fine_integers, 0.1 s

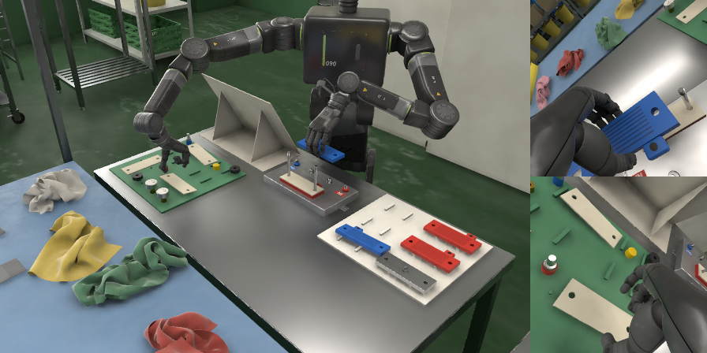R 378 -539 75, 10 -6 -99, -80 59 -12, 41, tips 15 8 117, 15 85 118, 6 44 74, -10 40 66, -21 39 60. L 339 -41 191, 0 1 -100, -80 61 1, 50, tips 15 -14 124, 21 -79 125, 4 -79 125, -12 -79 122, -27 -74 110. Base. Camera 1779 129 968, -83 -20 -52, -23 97 -2
37768,-53870,7542,-13930,27415,-1596,4086,1524,845,11722,1526,8476,11775,636,4388,7396,-994,3989,6600,-2125,3892,5958,33859,-4067,19063,13954,-28141,-146,4952,1492,-1443,12440,2136,-7894,12533,437,-7895,12532,-1248,-7870,12164,-2724,-7419,10957,0,0,0

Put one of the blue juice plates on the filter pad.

37763,-53872,7531,-13930,27413,-1600,4082,1531,848,11801,1522,8480,11771,638,4389,7405,-1002,4018,6584,-2141,3933,5919,33586,-8709,18056,13995,-28211,-128,3457,1688,-5782,10953,2059,-5365,11935,478,-6331,12133,-1187,-7164,12054,-2718,-7405,10956,-4,9,2
